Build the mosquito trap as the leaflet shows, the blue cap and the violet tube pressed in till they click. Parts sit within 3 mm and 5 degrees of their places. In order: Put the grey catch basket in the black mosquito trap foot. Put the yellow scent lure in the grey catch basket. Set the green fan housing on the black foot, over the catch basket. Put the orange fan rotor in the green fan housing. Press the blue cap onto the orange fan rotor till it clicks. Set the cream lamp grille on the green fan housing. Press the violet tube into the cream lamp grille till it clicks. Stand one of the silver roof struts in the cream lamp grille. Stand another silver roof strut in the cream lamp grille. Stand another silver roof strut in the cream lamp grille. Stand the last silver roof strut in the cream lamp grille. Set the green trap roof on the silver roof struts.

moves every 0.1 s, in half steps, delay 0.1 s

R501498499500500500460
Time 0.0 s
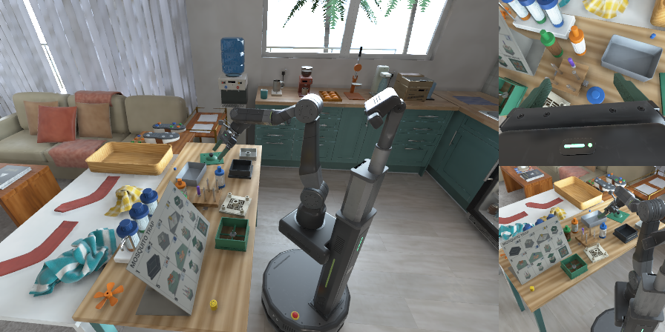C533 R452664522438573472467509594110e559587486

R506500506500500500460
R511504517501502501460
R519512537500506503500
R528518559500510503460
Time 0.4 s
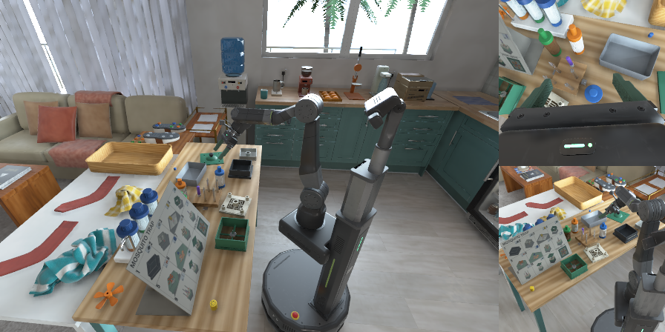C533 R454664525437573473468508594096e559587486

R538522575501510501469
R543526583503512503500
R544528587501512504500
R543526589501512504500
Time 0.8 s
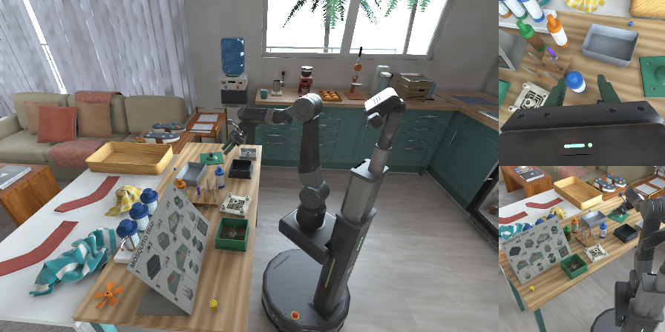C533 R462670542433571479476507597054e559587491

R543526589503512503500
R544526587503512503500
R546528589501512504500
R544528590503512503500
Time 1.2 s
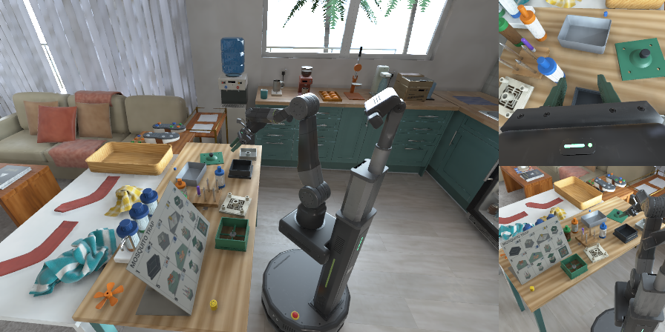C533 R472676562430570485485505599054e557589500

R544528587503512503500
R543526586504512504500
R544526587503512503500
R544526587503510503500
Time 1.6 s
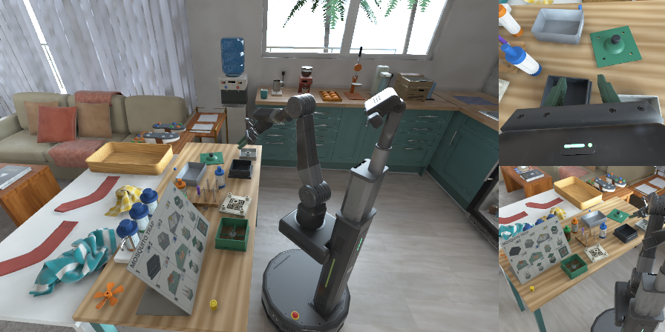C533 R481682582427568493493503600054e556593511

R543528586503510503500
R543526586503510503500
R545526585503508503500
R542526582504508504500
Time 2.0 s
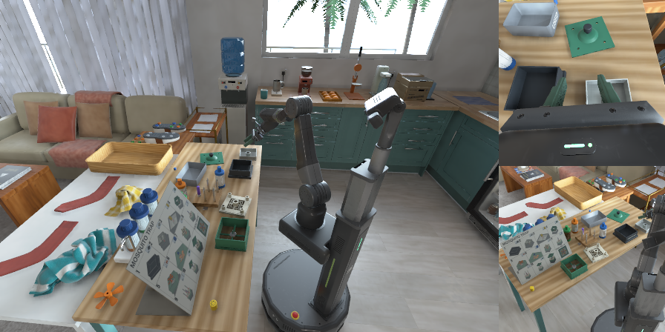C533 R491689602425566499501502600054e557598524

R534534565503508503500
R522544540
R509544519501502501500
R503536506
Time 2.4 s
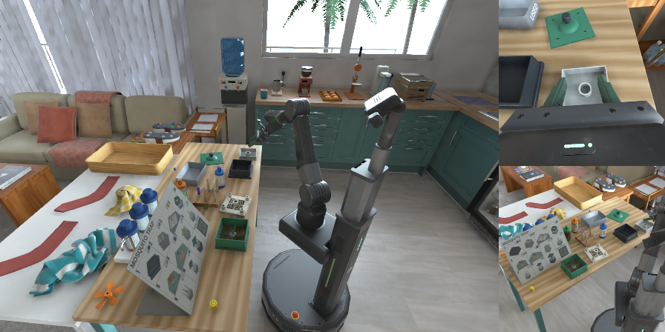C533 R497697615424565503504501600054e558605536

R500520497
hold
hold
R500498497
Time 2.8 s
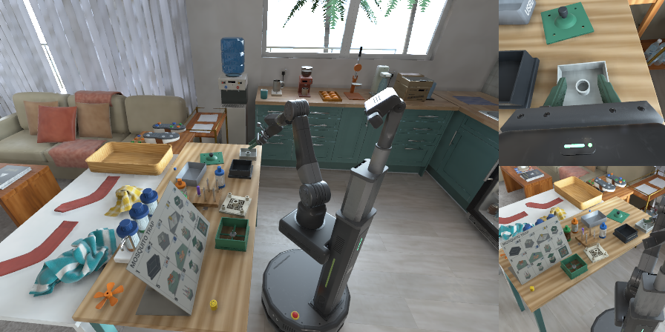C533 R497701615424564504505500600054e557607538

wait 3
R500498494
hold
R500496497
hold
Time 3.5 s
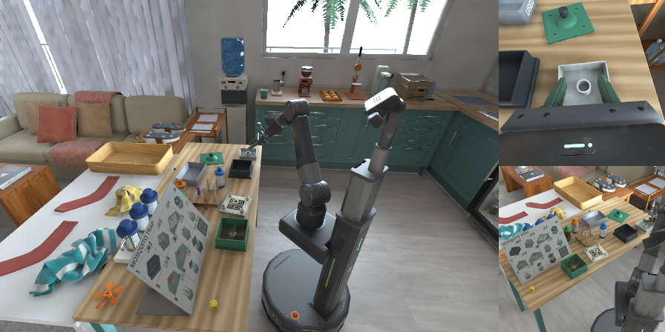C533 R497701614424564504505500600054e557607538

hold
R497506497
R493516498
R489532500
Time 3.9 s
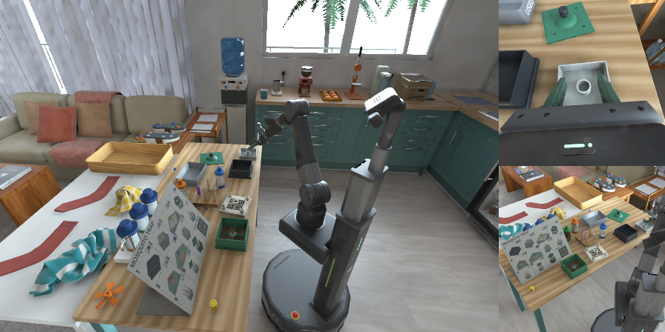C533 R497702614424565504505500600054e557607538

R486542500
R487542498500498500500
R492536497
R496528498
